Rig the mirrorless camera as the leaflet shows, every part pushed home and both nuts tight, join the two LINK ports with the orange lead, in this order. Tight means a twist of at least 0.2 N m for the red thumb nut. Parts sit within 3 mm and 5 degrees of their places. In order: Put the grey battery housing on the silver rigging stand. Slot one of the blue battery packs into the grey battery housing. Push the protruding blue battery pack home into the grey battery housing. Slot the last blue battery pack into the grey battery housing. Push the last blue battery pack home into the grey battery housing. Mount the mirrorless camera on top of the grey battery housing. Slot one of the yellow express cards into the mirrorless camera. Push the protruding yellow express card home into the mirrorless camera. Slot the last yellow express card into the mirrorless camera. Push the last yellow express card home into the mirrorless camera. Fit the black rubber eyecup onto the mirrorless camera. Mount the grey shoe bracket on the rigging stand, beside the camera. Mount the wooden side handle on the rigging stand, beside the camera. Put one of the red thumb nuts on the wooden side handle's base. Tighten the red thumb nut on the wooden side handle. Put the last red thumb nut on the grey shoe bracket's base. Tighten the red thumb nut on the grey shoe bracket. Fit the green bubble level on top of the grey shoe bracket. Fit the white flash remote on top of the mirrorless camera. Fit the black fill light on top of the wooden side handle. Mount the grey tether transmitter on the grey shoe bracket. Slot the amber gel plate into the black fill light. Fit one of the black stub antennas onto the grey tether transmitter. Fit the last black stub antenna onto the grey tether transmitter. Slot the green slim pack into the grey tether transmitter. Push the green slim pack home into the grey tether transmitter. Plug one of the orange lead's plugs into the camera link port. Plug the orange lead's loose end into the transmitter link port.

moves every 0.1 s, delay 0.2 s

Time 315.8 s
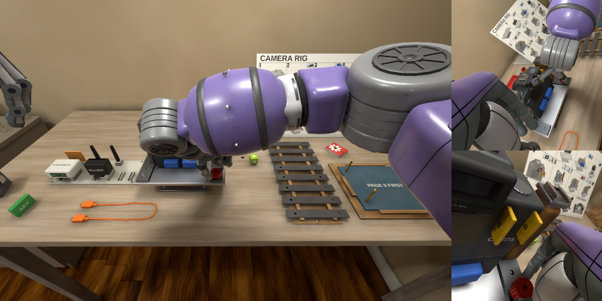C539 R494584336503600503567495574016t514525624i515567626m507545563r490543555e548519303 L432526301500600500437500422014t515468624i523439626m507438625r490460566e377519236 E500540

Ri500506500m500498507r500499505
Rt501498501m500499507r500499505
Rm500500505r500499505
Rm500501504r500499504
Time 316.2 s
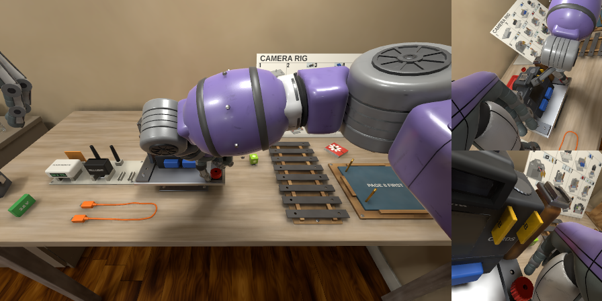C539 R494584336503600503567495574024t515519624i515575626m507543570r490542561e548519303 L432526301500600500437500422014t515468624i523439626m507438625r490460566e377519236 E500540

Rr500499503
Rr500499502
R500500500500499500500
R500500500501493500500
R501501500501486499500
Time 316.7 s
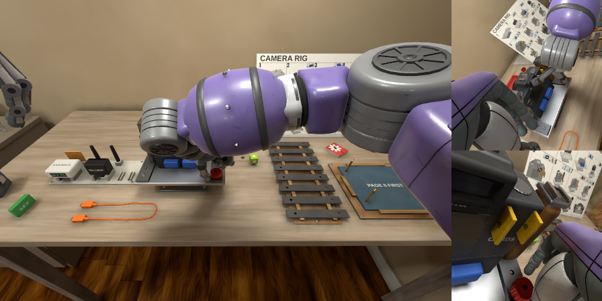C539 R494584336503600503567495574025t515519625i515575626m507544574r490540566e548519303 L432526301500600500437500422014t515468624i523439626m507438625r490460566e377519236 E500540

R501501500502479499500
R500500499502473500500e522492498
R500500499502471500500
R501501500503470499500
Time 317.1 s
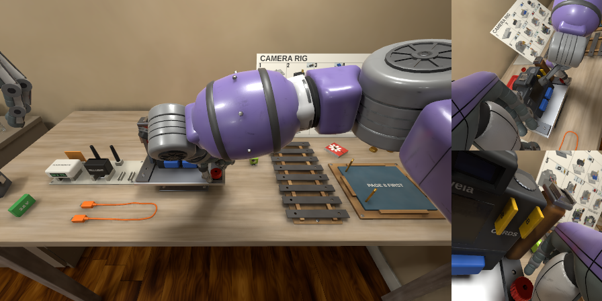C539 R495584336503600506548493587025t515519625i515575626m507544574r490540566e554517302 L432526301500600500437500422014t515468624i523439626m507438625r490460566e377519236 E500540

R501501500503469499500e529494496
R500500500502471500500
R500500500501477500500
R501502500501484500500
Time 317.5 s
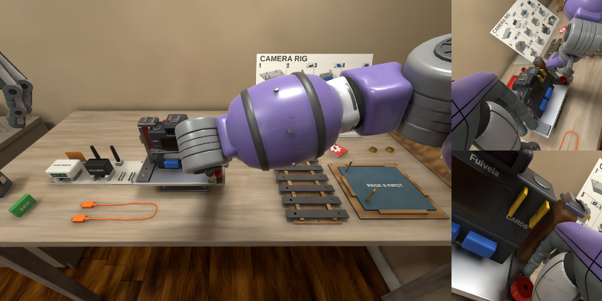C539 R494585337501599511507489599025t515519625i515574626m507544574r490540566e566516301 L432526301500600500437500422014t515468624i523439626m507438625r490460566e377519236 E500540

R500501500501491500500
hold
hold
hold
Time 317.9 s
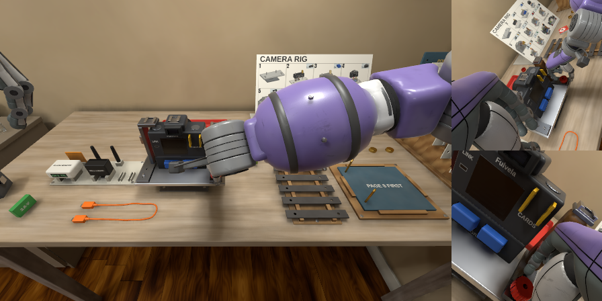C539 R494585337499599512486488598025t515519625i515574626m507544574r490540566e570516300 L432526301500600500437500422014t515468624i523439626m507438625r490460566e377519236 E500540

R499500492
R499500484e499497500
R505500485e503497498
R512500491e511496496
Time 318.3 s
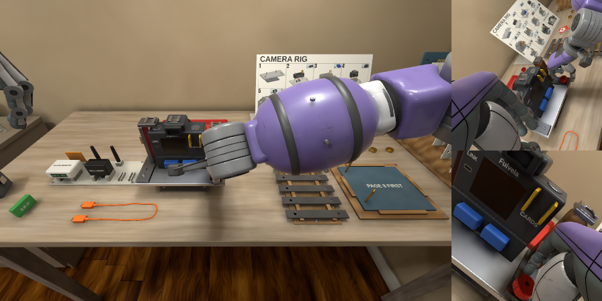C539 R494585334498599512487487598026t515519625i515576626m507544574r490540566e570516300 L432527301500600500437500422014t515468624i523439626m507438625r490460566e377519236 E500540

R515500492i500493499
R513500489i500489499
R506500488i501487499
R500500488i501488499
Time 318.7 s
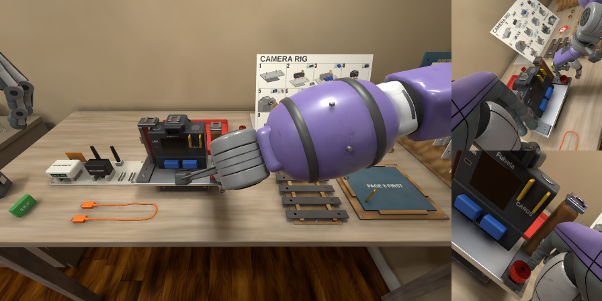C539 R499585330498599513487487598028t515519625i514581626m507544574r490540566e575515298 L432526301500600500437500422014t515468624i523439626m507438625r490460566e377519235 E500540

R494500491i502490499
R489500494
R485501499
R483501503i500502500
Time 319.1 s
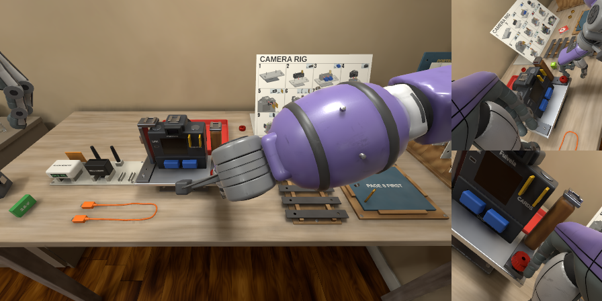C539 R498585327498599512487487598021t515519625i515568624m507544574r490540566e574515299 L432526301500600500437500422014t515468624i523439626m507438625r490460566e377519236 E500540

R485501507i500505501
R487500511i500508502e488499503
R493500512i499511502e493499502
R500500513i499512502e499499500
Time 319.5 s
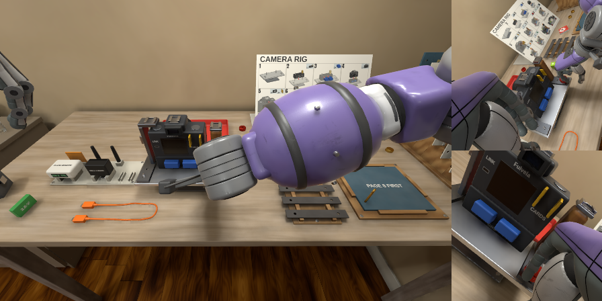C539 R492585328498599512487488598020t515520625i516564624m507544574r490540566e568516300 L432526301500600500437500422014t515468624i523439626m507438625r490460566e377519236 E500540

R507501510i498512501e506500499
R512500507i498511501e510499497
R516500503i498508500e514499496
R518500499e517498495
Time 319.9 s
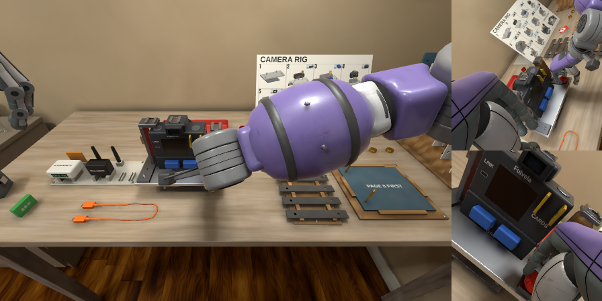C539 R493585332498599512486488598027t515520625i516579626m507544574r490540566e569516300 L432527301500600500437500422014t515468624i523439626m507438625r490460566e377519236 E500540

R517500494i498497499
R513500490i499492500
R507501489i500491500
R501501489i501490500
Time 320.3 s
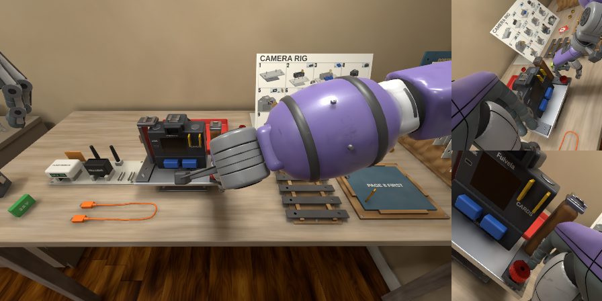C539 R499584330498599513487487598029t515519625i513583625m507544574r490540566e575514298 L432526301500600500437500422014t515468624i523439626m507438625r490460566e377519236 E500540

R494500492i502490499
R489500495
R484500499i501496500
R481500503
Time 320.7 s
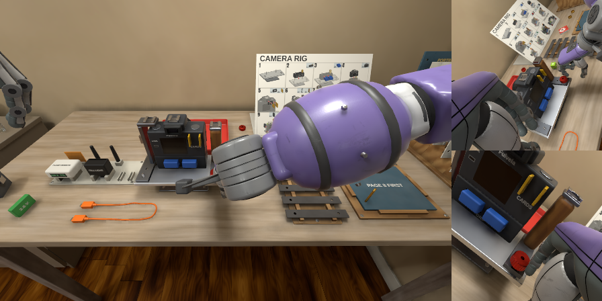C539 R498585327499599513487487598023t515519625i514570624m507544574r490540566e574515299 L432526301500600500437500422014t515468624i523439626m507438625r490460566e377519236 E500540

R483501508i501504501e484500505
R487501511i500508502e488499503
R493500513i500511502e493500502
R499500512i499513502e500501500
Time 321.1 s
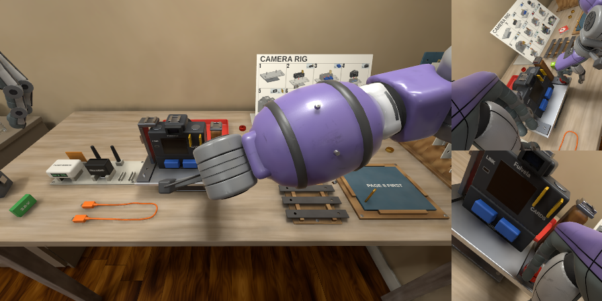C539 R492585328498599512487488598020t515520625i516564624m507544574r490540566e568516300 L432527301500600500437500422014t515468624i523439626m507438625r490460566e377519236 E500540

R506500511i499513501e506501499
R512500507e510499497
R517500504i498507500e513499496
R518500499e516498495
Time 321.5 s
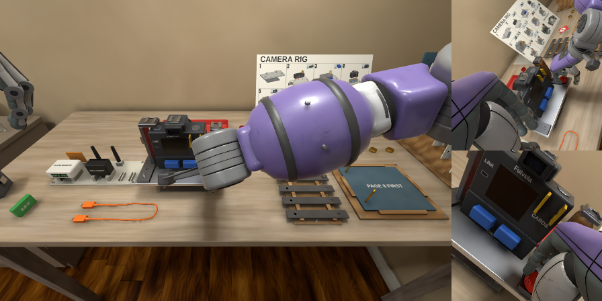C539 R493585332498599512486488598027t515520625i517579626m507544574r490540566e569516300 L432527301500600500437500422014t515468624i523439626m507438625r490460566e377519236 E500540

R516500494i498496500e515497495
R513500490i499493500
R507500489i499490500
R501500489i500489499
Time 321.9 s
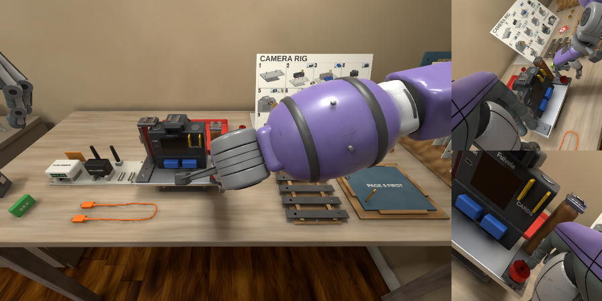C539 R499584330498599512487487598029t515519625i514584626m507544574r490540566e575514298 L432526301500600500437500422014t515468624i523439626m507438625r490460566e377519236 E500540

R494500492i501490499
R489500495i502493499
R484500499
R481501503
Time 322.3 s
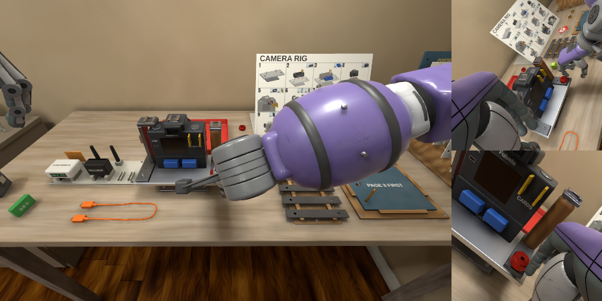C539 R498584326499599513487487598023t515519625i514570625m507544574r490540566e574514299 L432526301500600500437500422014t515468624i523439626m507438625r490460566e377519236 E500540

R483501508i500504501
R488500511i500507502
R494500513i500510502
R500500513i499512502e500498500
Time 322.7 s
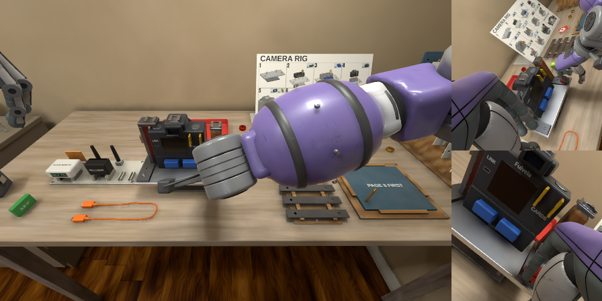C539 R492585328498599512487488598020t515520625i516565624m507544574r490540566e568515300 L432526301500600500437500422014t515468624i523439626m507438625r490460566e377519236 E500540

R506500511i499512501e505498499
R511500508i498511501e510498497
R517500504i498508500e514499496
R518500498i497502500e517497495
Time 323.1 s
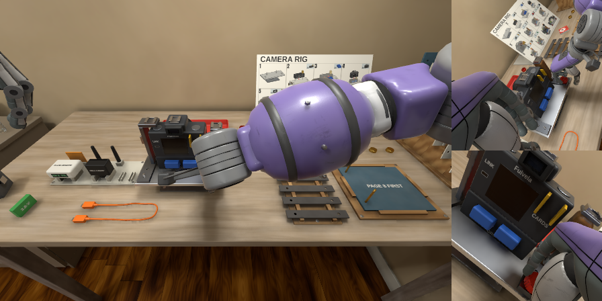C539 R493585332498599512486488598026t515520625i517578626m507544574r490540566e569516300 L432527301500600500437500422014t515468624i523439626m507438625r490460566e377519236 E500540

R516500494i498497500
R513500491i499493500
R508500489i500490500
R501500489i501489499
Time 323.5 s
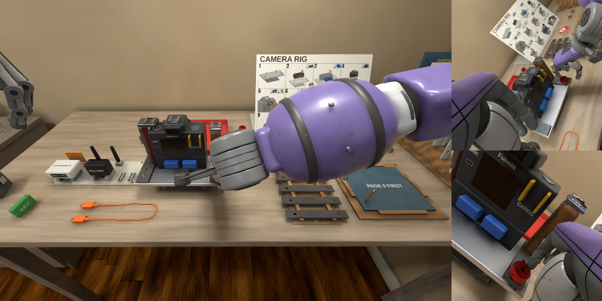C539 R499585330498599512487487598030t515519625i513584626m507544574r490540566e575515298 L432526301500600500437500422014t515468624i523439626m507438625r490460566e377519236 E500540

R494500492i502489499
R489500495i502492499
R484500499i502494499
R480500502
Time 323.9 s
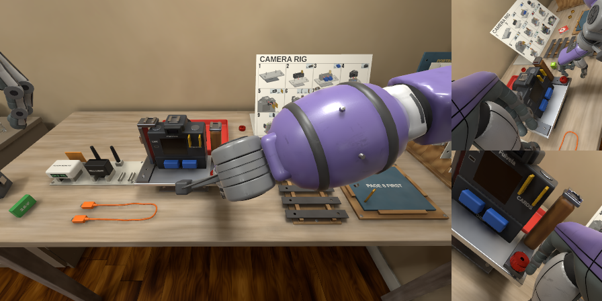C539 R499585327499599513488487598024t515519625i514573625m507544574r490540566e574515299 L432526301500600500437500422014t515468624i523439626m507438625r490460566e377519236 E500540

R482500508i501503501
R487500511i500506502
R493500512i500510502e493499502
R500500512i499511502e499498500
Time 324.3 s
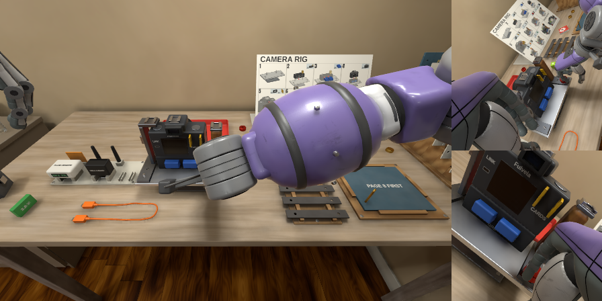C539 R492585328498599512487488598020t515520625i516565624m507544574r490540566e568516301 L432526301500600500437500422014t515468624i523439626m507438625r490460566e377519236 E500540

R506500511i499511502e505499499
R511500508i498510501e510499497
R517501504i498508501e514499496
R519501499i497503500e517498495
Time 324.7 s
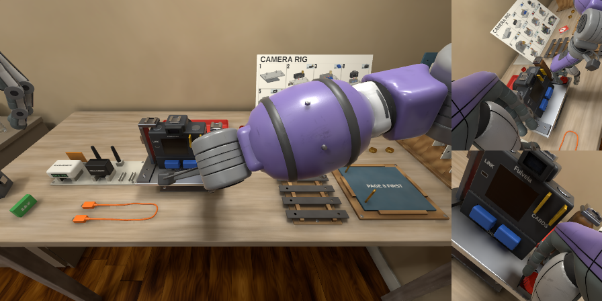C539 R493585332498599512486488598026t515520625i517577626m507544574r490540566e569516300 L432527301500600500437500422014t515468624i523439626m507438625r490460566e377519236 E500540

R517500494i498497500
R513500490i498493499
R507500489i500490499
R502500490i501489499
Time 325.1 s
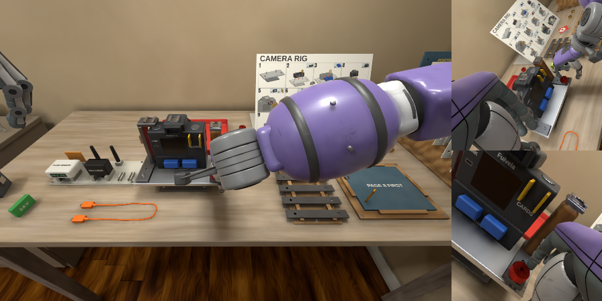C539 R499585330498599513487487598029t515519625i513583626m507544574r490540566e575515298 L432526301500600500437500422014t515468624i523439626m507438625r490460566e377519236 E500540

R499500494i502490499
Ri502493499
hold
R500501500
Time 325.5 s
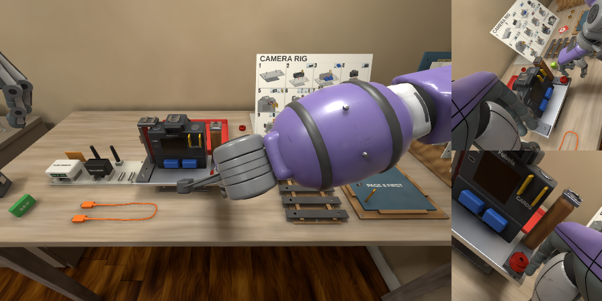C539 R499585327498599512487487598024t515519625i514573625m507544574r490540566e575515298 L432526301500600500437500422014t515468624i523439626m507438625r490460566e377519236 E500540

Ri501498500
R497500499
R495500499i500501501
R494500498i500503501
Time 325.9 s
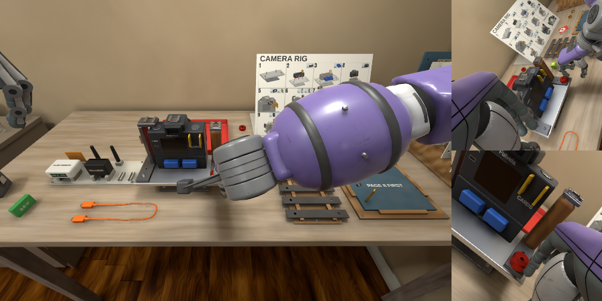C539 R499585327499599512487488598023t515520625i515571624m507544574r490540566e575515298 L432526301500600500437500422014t515468624i523439626m507438625r490460566e377519236 E500540

R493500498
R491500499i501505501
R491500502
R492500503i501508501
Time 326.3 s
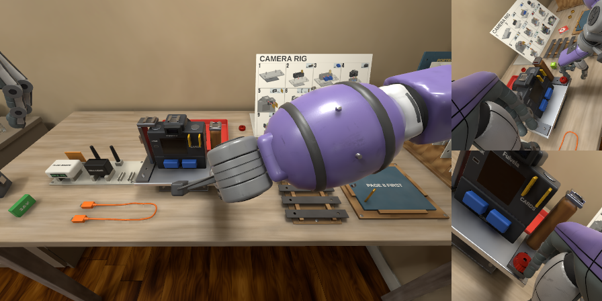C539 R497585326499599512487488598022t515520625i515569625m507544574r490540566e573515299 L432526301500600500437500422014t515468624i523439626m507438625r490460566e377519236 E500540

R493500504i500510501
R493500504i500512502
R493500505i500514502
R494500506i500516502
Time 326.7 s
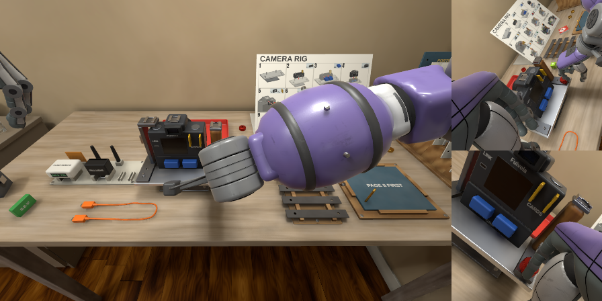C539 R494585326499599512487488598021t515520625i516567624m507544574r490540566e570516300 L432526301500600500437500422014t515468624i523439626m507438625r490460566e377519236 E500540

R496500508i499517501e495498501
R497500508i498518501e496498501
R498500508i498517500e496499501
R499500508i497516500e498501501
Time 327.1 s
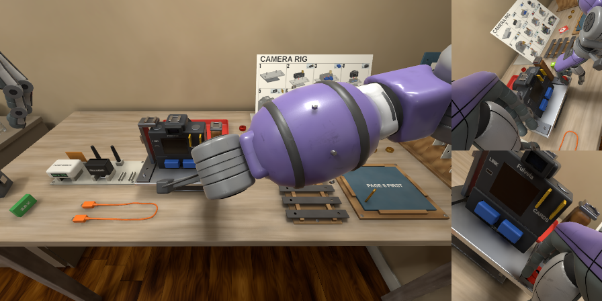C539 R492585328498599512486488598023t515520625i517572626m507544574r490540566e568516300 L432526301500600500437500422014t515468624i523439626m507438625r490460566e377519236 E500540

R501500509
R501500508i498504500
R502500506i500491500
R504500504i501488500
